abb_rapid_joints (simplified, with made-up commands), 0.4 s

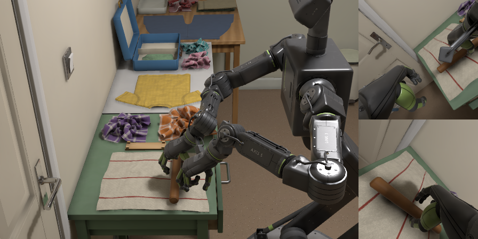R joints 66 -4 -84 80 27 -95 78, 488 102 825, -1 -14 -99, 100 0 0, 46, tips 15 16 124, 24 77 125, 7 78 125, -10 41 66, -22 39 58. L joints 36 80 -38 130 57 -67 47, 415 316 915, 0 0 -100, -100 6 0, 39, tips 15 -20 124, 23 -74 125, 6 -74 125, -10 -40 66, -22 -39 59. Torso joints 384. Base. Camera 398 1498 1828, 4 -87 -50, -100 -3 -3
T_ROB_R: MoveAbsJ [65.5,-4.3,-83.9,80.5,27.0,-94.7,77.5], v10, fine, tool0;
T_ROB_R: g_MoveTo 46.0;
T_ROB_R: Set_thumb [15.2,16.2,124.3];
T_ROB_R: Set_index [23.7,76.9,125.1];
T_ROB_R: Set_middle [6.7,77.5,125.3];
T_ROB_R: Set_ring [-9.9,40.7,65.6];
T_ROB_R: Set_little [-21.6,39.2,58.5];
T_ROB_L: MoveAbsJ [35.8,80.2,-38.3,129.7,56.6,-66.5,46.7], v10, fine, tool0;
T_ROB_L: g_MoveTo 39.1;
T_ROB_L: Set_thumb [15.1,-19.9,124.1];
T_ROB_L: Set_index [23.4,-73.9,125.4];
T_ROB_L: Set_middle [6.4,-74.1,124.9];
T_ROB_L: Set_ring [-9.6,-40.2,66.3];
T_ROB_L: Set_little [-21.7,-38.8,59.3];
Set_torso [383.8];
Set_base [0.0,0.0,0.0];

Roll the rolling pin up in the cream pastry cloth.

T_ROB_R: MoveAbsJ [72.0,4.7,-86.9,96.0,35.0,-96.5,84.5], v200, fine, tool0;
T_ROB_R: g_MoveTo 46.4;
T_ROB_R: Set_thumb [15.3,16.1,124.3];
T_ROB_R: Set_index [23.7,76.4,125.1];
T_ROB_R: Set_middle [6.7,77.4,125.3];
T_ROB_R: Set_ring [-9.9,39.8,65.8];
T_ROB_R: Set_little [-21.6,39.2,59.6];
T_ROB_L: MoveAbsJ [35.6,79.0,-38.8,130.4,54.9,-67.5,47.9], v20, fine, tool0;
T_ROB_L: g_MoveTo 39.2;
T_ROB_L: Set_thumb [15.2,-19.6,124.1];
T_ROB_L: Set_index [23.4,-74.1,125.5];
T_ROB_L: Set_middle [6.4,-74.2,124.9];
T_ROB_L: Set_ring [-9.7,-39.7,65.7];
T_ROB_L: Set_little [-21.5,-38.8,59.2];
Set_base [-0.1,0.2,0.0];
